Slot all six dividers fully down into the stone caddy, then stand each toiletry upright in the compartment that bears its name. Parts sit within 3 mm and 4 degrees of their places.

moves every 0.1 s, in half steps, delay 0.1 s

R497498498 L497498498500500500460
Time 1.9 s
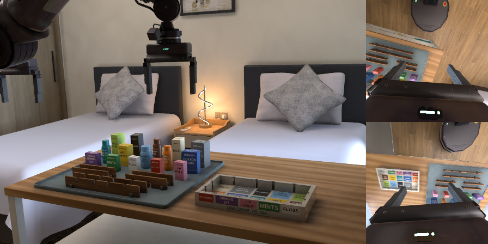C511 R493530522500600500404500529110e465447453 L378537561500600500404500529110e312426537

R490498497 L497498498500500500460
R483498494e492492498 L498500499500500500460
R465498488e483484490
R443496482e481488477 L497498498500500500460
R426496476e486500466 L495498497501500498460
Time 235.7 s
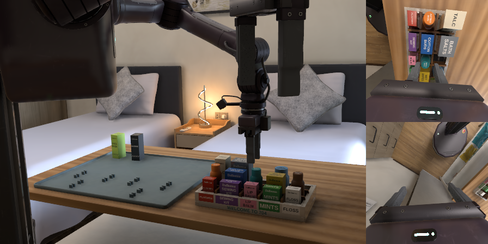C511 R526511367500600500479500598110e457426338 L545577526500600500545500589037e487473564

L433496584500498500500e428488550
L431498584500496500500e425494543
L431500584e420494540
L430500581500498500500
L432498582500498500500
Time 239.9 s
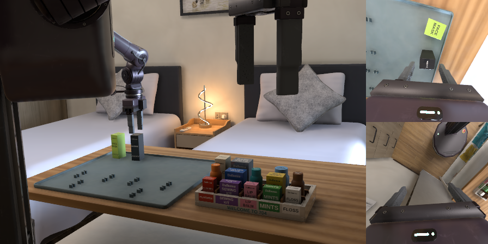C511 R526511368500600500479500598110e458426338 L453581640500600500533500594064e427477579

L499526497
L499518497500500500477
L499510497
L499506497
L497502498
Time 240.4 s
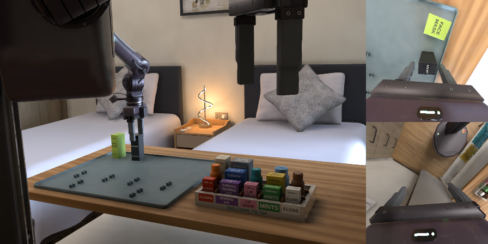C511 R526511368500600500479500598110e458426338 L454587640500600500533500594064e430477579

hold
hold
hold
hold
L499498497502500501497
hold
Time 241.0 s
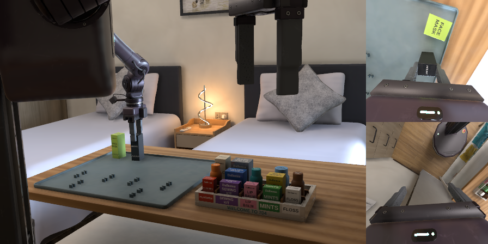C511 R526511368500600500479500598110e458426338 L453587640500600500533500594043e430477579

hold
hold
L498484499
L498466499
L499438497
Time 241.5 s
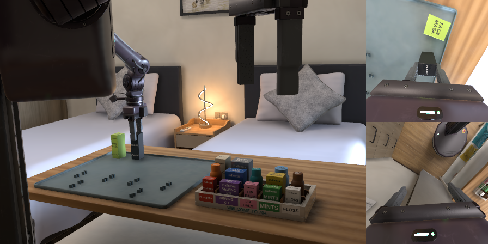C511 R526511368500600500479500598110e458426338 L453584640500600500533500594043e428477579

L499416495
L506412487
L516418477
Re501500498 L533430461e476490493
L545444448e480486495
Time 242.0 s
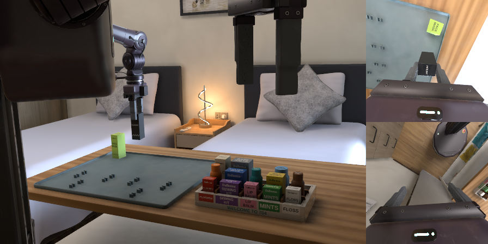C511 R525511368500600500479500598110e458426338 L457563636500600501533499594043e418475577

Re503496499 L557462436500502500500e489484496
Re501498503 L567476428e498482499
Re498500503 L570488423498502499500e508484502
L571494421498504499500e515488502
L571498421
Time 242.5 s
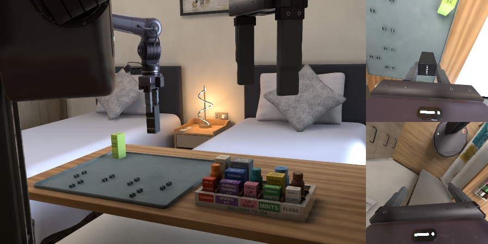C511 R526511368500600500479500598110e458425338 L476557617500600500536500593043e417471576

L571496421
L571494421500502500500
L571496421500504500500
L573496422
L568496426498502499500
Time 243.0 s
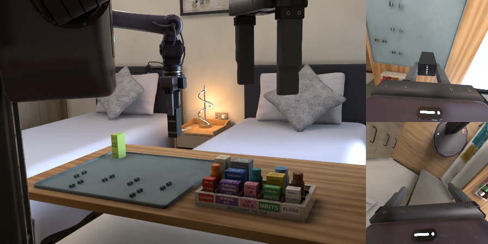C511 R526511368500600500479500598110e458425338 L496557596500600501537500593043e427473579

L557498436
Re501500498 L544498450500502500500e542502504
L539496456500502500500e540496503
L549492446e551496505
L559496433500504500500e564498502
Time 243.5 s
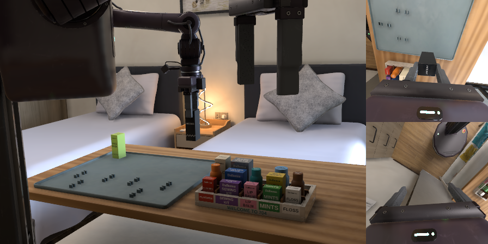C511 R526511368500600500479500598110e457425338 L510556581500600500539500592043e439474580

L569498425e576496497
L571498421500502500500e581492493
L571496421500502500500e585482486
L570494423498502499500e588470478
L570496423498504499500e590458470
